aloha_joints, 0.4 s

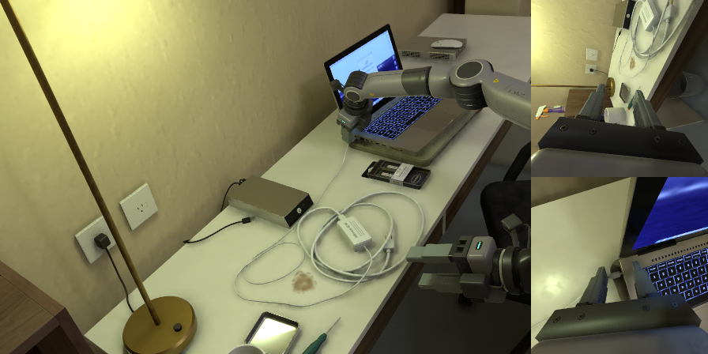R joints 99 76 -122 35 -91 62 21, 334 -836 51, 0 -45 -89, -83 -49 25, 45. L joints 97 -8 -105 108 -162 71 13, 390 -193 155, 72 -60 -34, -28 20 -94, 50. Torso joints 240. Camera 616 358 780, -1 -83 -56, -98 13 -18
[1.695, -0.147, -1.829, 1.886, -2.828, 1.239, 0.226, 0.53, 1.728, 1.321, -2.125, 0.610, -1.592, 1.077, 0.359, 0.48, 0.240]

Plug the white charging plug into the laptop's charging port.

[1.696, -0.152, -1.827, 1.878, -2.824, 1.236, 0.222, 0.53, 1.676, 1.305, -2.119, 0.563, -1.534, 1.058, 0.325, 0.42, 0.239]
